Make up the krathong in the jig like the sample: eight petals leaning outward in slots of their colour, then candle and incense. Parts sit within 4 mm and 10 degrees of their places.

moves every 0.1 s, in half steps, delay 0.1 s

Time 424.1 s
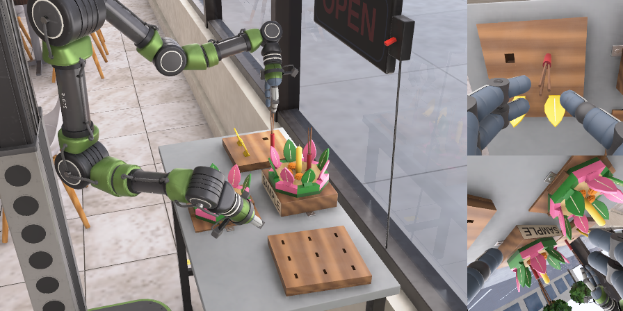C530 R501708537508562578419458541079t500452646i512547647m488547647e405671539 L529699676499600505512505401027t500522646i512479647m488479647e446648662

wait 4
L496498498
hold
hold
hold
L496508500
L496520500
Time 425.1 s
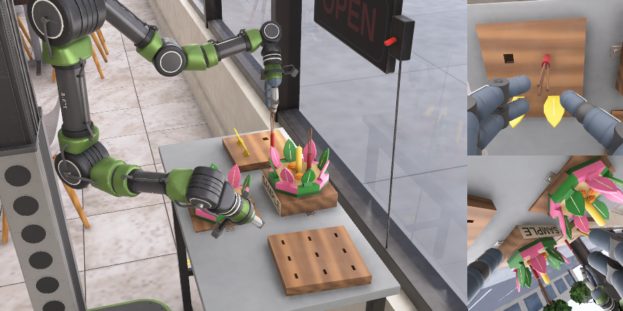C530 R501708537508562578419458541079t500452646i512547647m488547647e405671539 L529700675499600505512505401027t500522646i512479647m488479647e446649662

L496542498
L498560498
L498578498
L498584500
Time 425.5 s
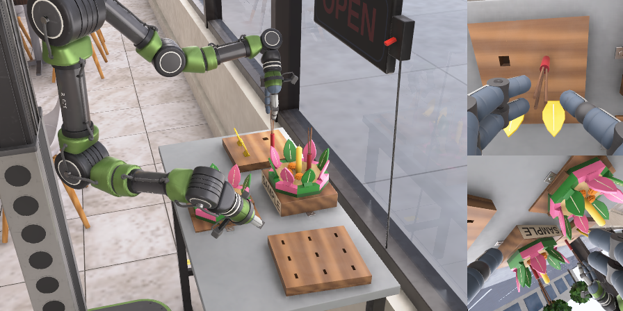C530 R501708537508562578419458541079t500452646i512547647m488547647e405671539 L529707675499600505512505401027t500522646i512479647m488479647e445649662

L496584500
L498578500t500495500i500504500m500504500
L498562500i500505500m500505500
L498542500t500495500i500505500
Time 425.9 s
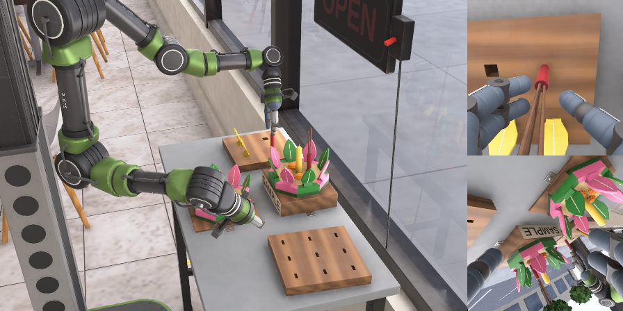C530 R501708537508562578419458541079t500452646i512547647m488547647e405671539 L529720675499600505512505401026t500522646i512479647m488479647e447647662

L496522500t500495500i500505500m500505500
L496508500t500495500i500505500m500505500
Lt500495500i500505500m500505500
Lt500495500i500505500m500505500
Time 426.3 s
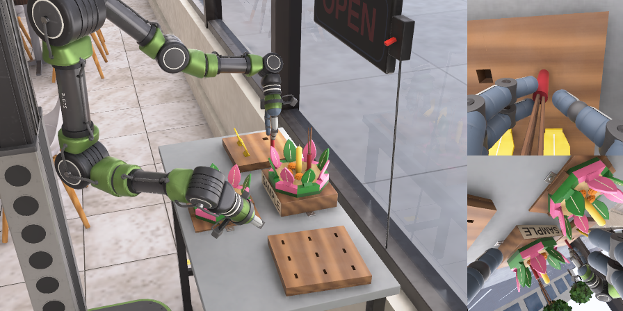C530 R501708537508562578419458541079t500452646i512547647m488547647e405671539 L529726675499600505512505401012t500515646i512486647m488486647e448646663

Lt500495500i500505500m500505500
Lt500495500i500506500m500505500
Lt500498499i500501499m500501499
Lt500495497i500504498m500504498
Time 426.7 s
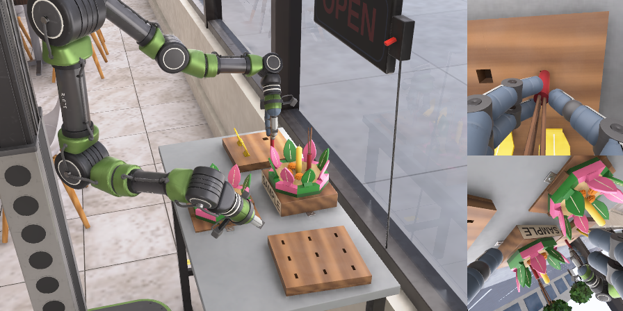C530 R501708537508562578419458541079t500452646i512547647m488547647e405671539 L529726675499600505512505401004t500511646i512490648m488489647e448646663

Lt500491495i500506496m500506496
Lt500489495i500509497m500508497
L498492500i500508497m500508497
L498480500t500491496
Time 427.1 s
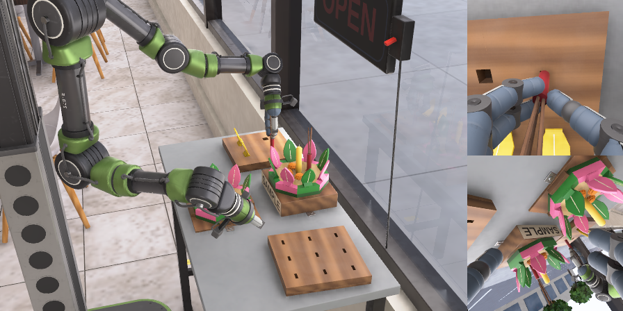C530 R501708537508562578419458541079t500452646i512547647m488547647e405671539 L529726675499600505512505401002t500509645i512491646m488489646e448646663

L498458500i500506497
L498432498
L493410489
L486394473
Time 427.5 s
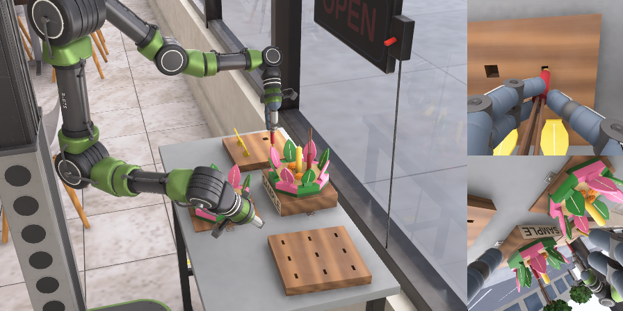C530 R501708537508562578419458541079t500452646i512547647m488547647e405671539 L529718675500600505512505401001t500509644i512491646m488489646e447648662

L472400446
L460420417
L446448388
L436472367
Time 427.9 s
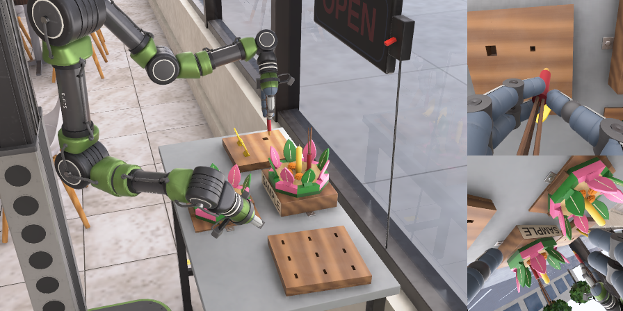C530 R501708537508562578419458541079t500452646i512547647m488547647e405671539 L525703665500600505512505401001t500509644i512491646m488489646e441653657

L430488355
L427494350
L427496348
L427496348
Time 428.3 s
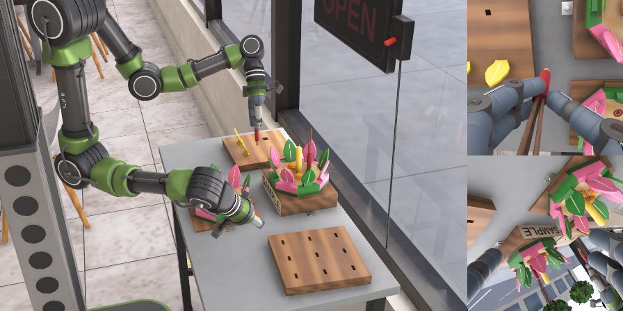C530 R501708537508562578419458541079t500452646i512547647m488547647e405671539 L513700641500600506512506401001t500509644i512491646m488489646e429662647

L429498350t500492497i500506498m500509497
L429500352
L436514365
L444532386
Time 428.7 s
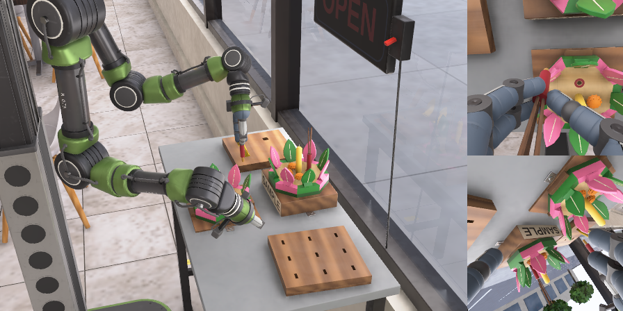C530 R501708537508562578419458541079t500452646i512547647m488547647e405671539 L502700618500600506512506401001t500509645i512491646m488490646e417666639

L456556413
L470576442
L482576467
L491562487
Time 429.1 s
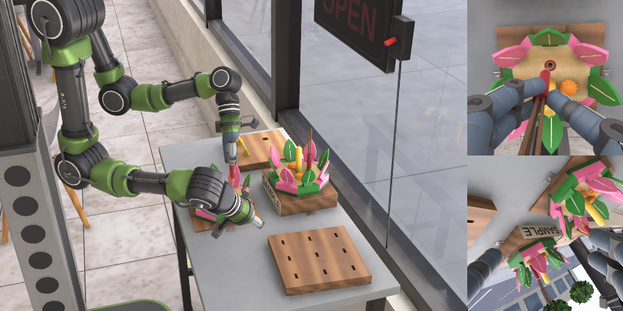C530 R501708537508562578419458541079t500452646i512547647m488547647e405671539 L494710600499600506512506401001t500509645i512492646m488490646e410668636

L494538496
L496520500
hold
hold
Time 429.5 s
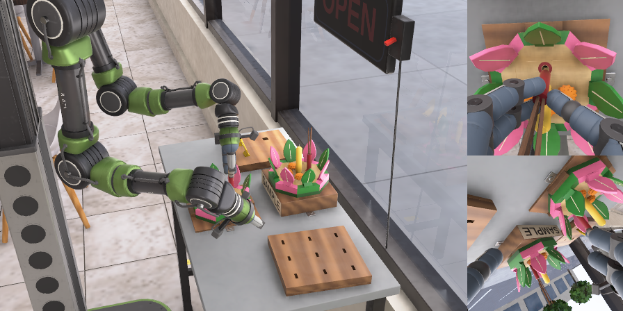C530 R501708537508562578419458541079t500452646i512547647m488547647e405671539 L493717599499600505512505401001t500509645i512492646m488490646e409669636

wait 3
L498498502
hold
L498498502
hold
Li500505498m500509496
hold
hold
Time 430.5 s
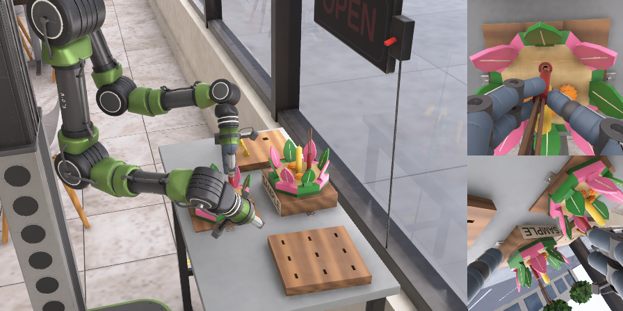C530 R501708537508562578419458541079t500452646i512547647m488547647e405671539 L493717599499600505512505401001t500509645i512492646m488490646e408669636

L498502502502504502500
L500506502504508504500
L500510500504512506500
L500512500504510504500
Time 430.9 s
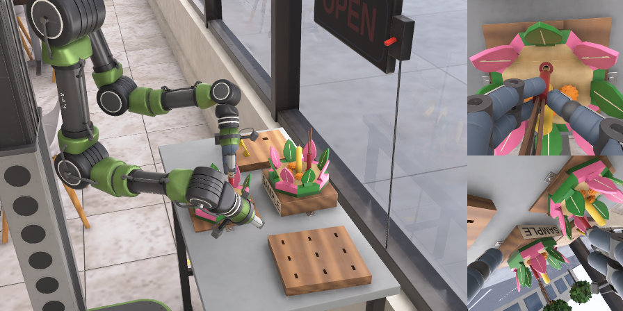C530 R501708537508562578419458541079t500452646i512547647m488547647e405671539 L493717600498600506510506401001t500509645i512492646m488490646e409668636

L500512500
L498514500
L498514502
L496514502
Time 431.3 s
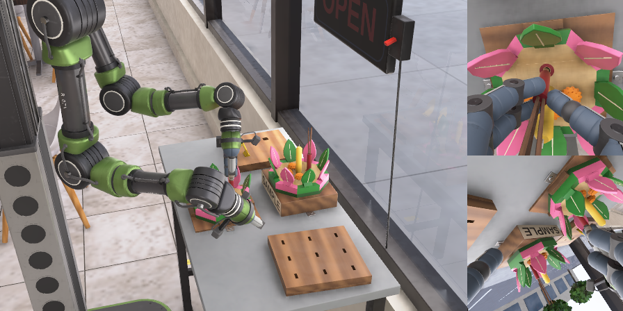C530 R501708537508562578419458541079t500452646i512547647m488547647e405671539 L494720599497600508505508400001t500509645i512492646m488490646e411668635

L498512502
L498514500
L498514500
L498514500
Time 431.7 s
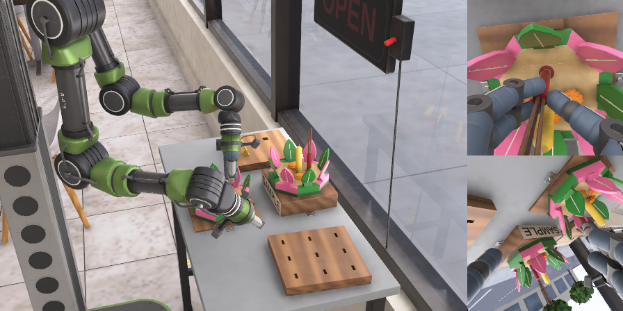C530 R501708537508562578419458541079t500452646i512547647m488547647e405671539 L494722599497600508505508400001t500509645i512492646m488490646e411668635

hold
L498504502
hold
hold
Lt500495498i500503499m500506498
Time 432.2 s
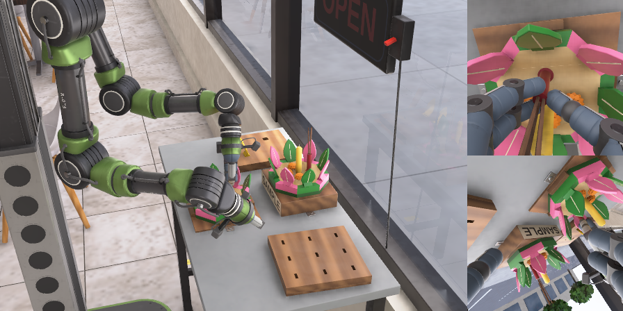C530 R501708537508562578419458541079t500452646i512547647m488547647e405671539 L494724599497600508505508400001t500509645i512492646m488490646e411668635

Lt500499500i500501500m500502500
Lt500501500i500499500m500499500
Lt500502500i500497500m500498500
Lt500503500i500496500m500496500
Lt500506500i500493500m500495500
Lt500512500i500488500m500489500
Lt500510500i500490500m500492500
